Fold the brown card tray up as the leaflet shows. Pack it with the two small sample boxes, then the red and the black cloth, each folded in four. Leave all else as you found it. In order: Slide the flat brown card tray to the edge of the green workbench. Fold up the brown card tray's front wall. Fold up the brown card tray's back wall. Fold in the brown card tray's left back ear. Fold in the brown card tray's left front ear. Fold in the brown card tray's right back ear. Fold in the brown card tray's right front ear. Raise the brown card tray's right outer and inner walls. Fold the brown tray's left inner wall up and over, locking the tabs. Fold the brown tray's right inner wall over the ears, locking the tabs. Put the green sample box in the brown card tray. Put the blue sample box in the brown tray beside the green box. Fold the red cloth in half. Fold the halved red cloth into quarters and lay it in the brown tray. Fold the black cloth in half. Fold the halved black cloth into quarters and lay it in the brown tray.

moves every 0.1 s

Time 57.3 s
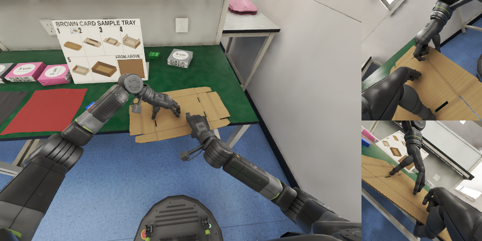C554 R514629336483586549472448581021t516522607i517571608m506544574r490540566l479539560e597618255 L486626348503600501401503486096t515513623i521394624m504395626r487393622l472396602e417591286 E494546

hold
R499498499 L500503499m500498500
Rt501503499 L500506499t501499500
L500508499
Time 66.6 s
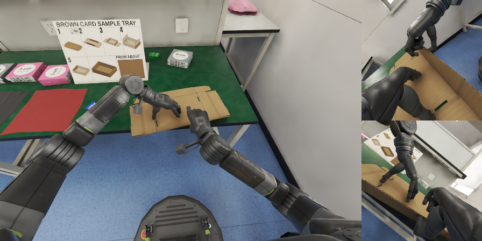C554 R514621338487585551480447583019t517523606i517571608m506544574r490540566l479539560e592619260 L486627349503600502401503485096t515512623i521394624m504393625r487393622l472396602e417592286 E494546

hold
R500499502
R498498504499499499500 Lt498494501
R497496507499498499500 Lt499494502
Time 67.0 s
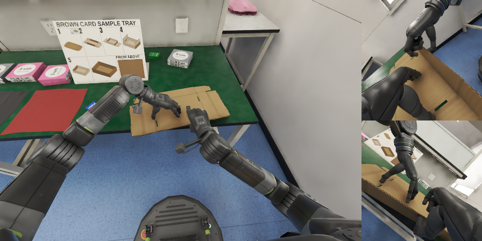C554 R514620339487585551479448583019t516523606i517571608m506544574r490540566l479539560e592619260 L486627349503600502401503485096t515513622i521394624m504393625r487393622l472396602e417592287 E494546

R497496509500498499500
R498497510
R498498510t501505498 Lm502509502
R497498510 L497513498
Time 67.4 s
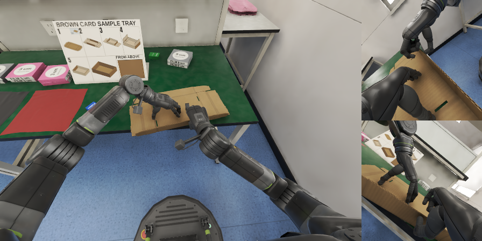C554 R513619342486585551477447582020t516523606i517571608m506544574r490540566l479539560e591618263 L487627349503600502401504485096t515513622i521394624m503394625r487393622l472396602e417592287 E494546

R497498509
R497498509 L497513497t499494501
R498499510 Lm503508502
R498500510
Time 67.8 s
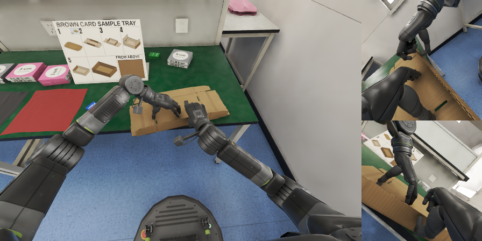C554 R512618345486585551477447582019t517523606i517571608m506544574r490540566l479539560e590618265 L486627350503600502401503485096t515513622i521394624m504394625r487393622l472396602e417592287 E494546

R498501510 Lt500495501
R498501510
R498501510
R499502509
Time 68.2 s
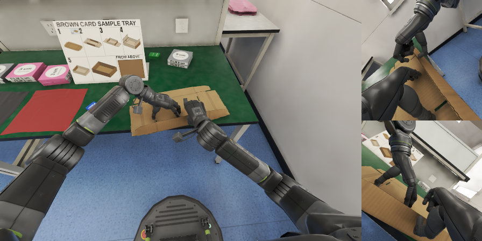C554 R511618348486585551477447582019t517524605i517571608m506544574r490540566l479539560e588618267 L486627350503600502401503485096t515513622i521394624m504394625r487393622l472396602e417592287 E494546

hold
R500503504
Rt501504500
hold
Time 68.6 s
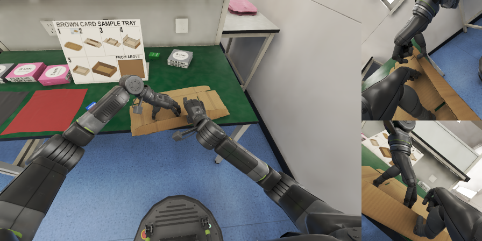C554 R511618349486585551477447582018t517524605i517571608m506544574r490540566l479539560e588618268 L486627350503600502401503485096t515513622i521394624m504394625r487393622l472396602e417592287 E494546

Rt500503501
hold
hold
hold
Rt500502501
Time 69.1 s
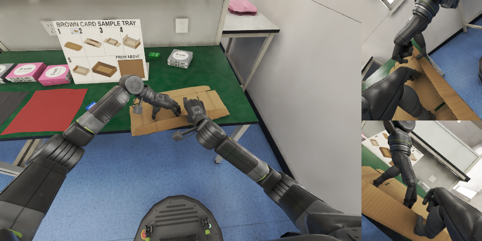C554 R511618349486585551477447582018t517524606i517571608m506544574r490540566l479539560e588618268 L486627350503600502401503485096t515513622i521394624m504394625r487393622l472396602e417592287 E494546

hold
hold
Rt500501500
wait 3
Rt500501500
Rt501500500 Lm503509502
hold
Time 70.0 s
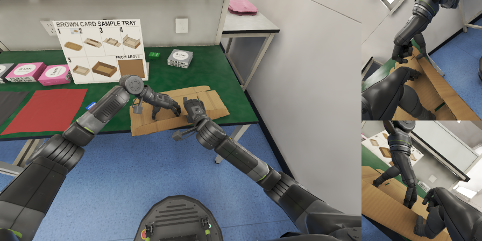C554 R511618349486585551477447582018t517524606i517571608m506544574r490540566l479539560e588618268 L486627350503600502401503485096t515513622i521394624m504394625r487393622l472396602e417592287 E494546

hold
Rt500500501
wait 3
R503506495498500499500
R505507489
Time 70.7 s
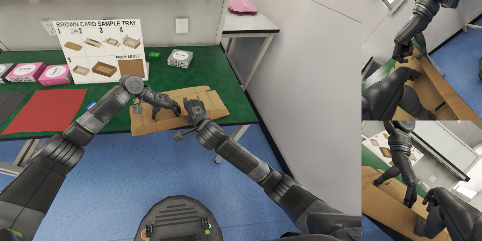C554 R511618348486585550477448582019t517524606i517571608m506544574r490540566l479539560e588617268 L486627350503600502401503485096t515513622i521394624m504394625r487393622l472396602e417592287 E494546

R505508488
R504506490e507501493
R503505492t500499500e506500495
R503506493e505500495
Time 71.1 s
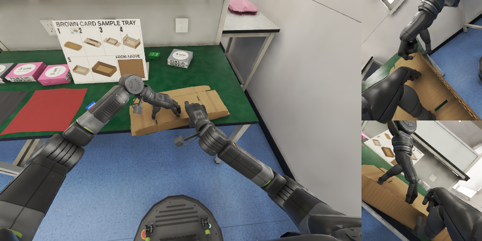C554 R512619344486586550477448582019t517523607i517571608m506544574r490540566l479539560e591618265 L486627349503600502401503485096t515513622i521394624m504394625r487393622l472396602e417592286 E494546

R502505496 Lt499495501
Lm503508501
hold
Rt500501500
Lm503508502
hold
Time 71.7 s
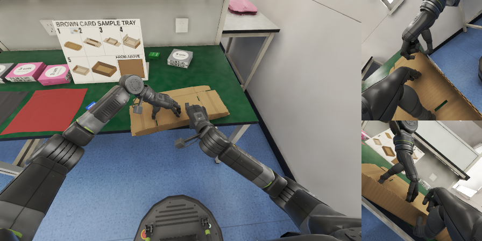C554 R513620343487586550477449583020t517523606i517571608m506544574r490540566l479539560e591618264 L486627349503600502401503485096t515513622i521394624m505394625r487393622l472396602e417592287 E494546

hold
Lm502508502
hold
hold
Rt499501500
hold
hold
hold
hold
Rt500502500
Lm501507502
hold
hold
hold
hold
hold
Lt500495501
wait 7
Lm502507503
Rt500503499
hold
hold
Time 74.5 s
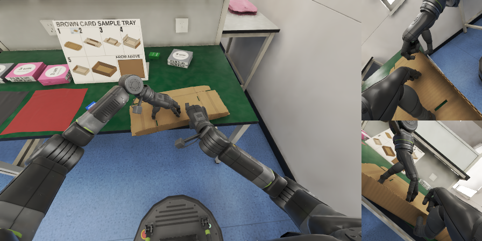C554 R513620343487586550477449583019t517523606i517571608m506544574r490540566l479539560e591618264 L486627349504600502401504485096t515512622i521394624m504394626r487393622l472396602e417592286 E494546

Lm501507501
Lt500496501
hold
hold
hold
hold
Lm502506501
Lt501495501
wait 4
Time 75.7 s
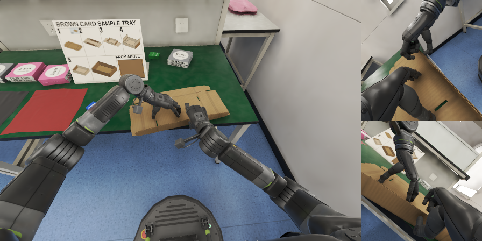C554 R513620343487586550477449583019t517523606i517571608m506544574r490540566l479539560e591618264 L486627349503600502401503485096t515512622i521394624m504394625r487393622l472396602e417592287 E494546

hold
hold
hold
hold
hold
Rt501502500 Lm501506502
hold
hold
Rt500502500
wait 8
R499498504
R499497508501501501500
R499497512
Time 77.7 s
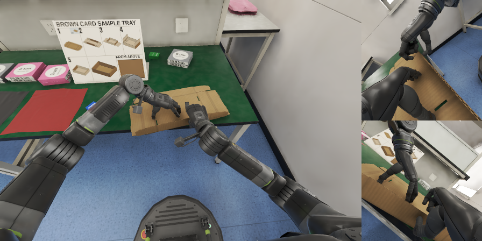C554 R513620344487586550478448583020t517522607i517571608m506544574r490540566l479539560e591618265 L486627349503600502401503485096t515512622i521394624m504394625r487393622l472396602e417592287 E494546

R500498513t500503499
R500499514
R499500514t499504498 Lm502507502
R498502513
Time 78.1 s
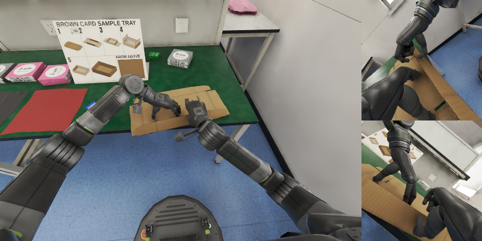C554 R512620349487585550478448582020t517523606i517571608m506544574r490540566l479539560e590617267 L486627349503600502401503485096t515512622i521394624m504394625r487393622l472396602e417592287 E494546

R497503512
R497504510
R498504509
R498504507
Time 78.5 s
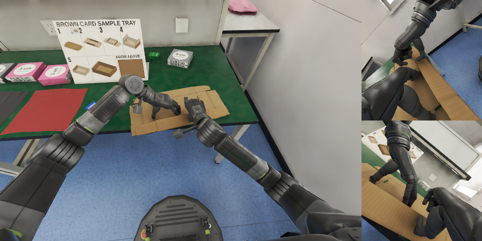C554 R512621352487585550478448582018t516524605i517571608m506544574r490540566l479539560e588617269 L486627349503600502401503485096t515512622i521394624m504394625r487393622l472396602e417592287 E494546

R499504506t500502501
R499503504
Rt500502502
Lt502496501
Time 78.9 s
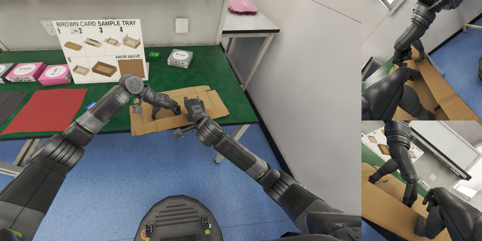C554 R511621353486585550478448582018t516524605i517571608m506544574r490540566l479539560e588617269 L486627350503600502401503485096t515512622i521394624m504394625r487393622l472396602e417592287 E494546

hold
Rt501501502
hold
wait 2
Rt501501502
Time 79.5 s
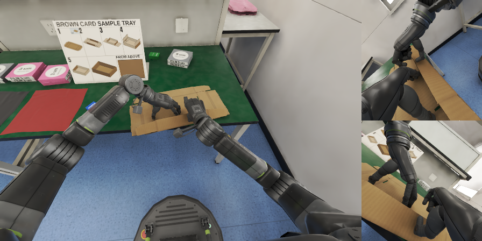C554 R511621353486585550478448582019t516523606i517571608m506544574r490540566l479539560e588617269 L486627350503600502401503485096t515512622i521394624m504394625r487393622l472396602e417592287 E494546

hold
hold
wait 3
R501501498500499500500
R502500493t502500502
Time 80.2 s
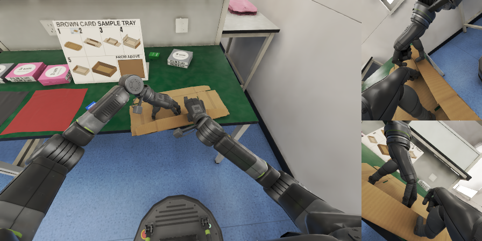C554 R512621352486585550478448582018t517524607i517571608m506544574r490540566l479539560e588617269 L486627350503600502401503485096t515512622i521394624m504394625r487393622l472396602e417592287 E494546

R503499489 Lm502506502
R503499487
R504500487t500498501e508499493
R504502488
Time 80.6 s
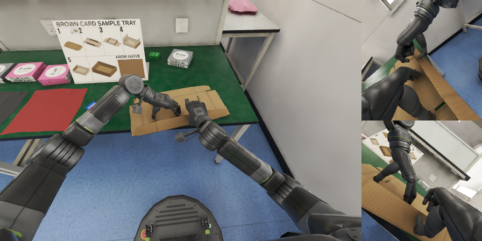C554 R513620347486585551477448582018t518524608i517571608m506544574r490540566l479539560e591617266 L486627349503600502401503485096t515512622i521394624m504394626r487393622l472396602e417592287 E494546

R503503489t500498500
R502503490
R501503493
R501503495t499500499
